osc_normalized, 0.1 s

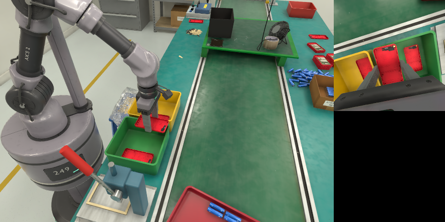R 226 354 121, 0 2 -100, 66 -75 -1, 64. Camera 773 115 736, -64 36 -68, 50 87 -1

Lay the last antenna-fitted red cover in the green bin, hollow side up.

[-0.013, -0.053, -0.003, -0.007, -0.006, 0.031, 0.01]
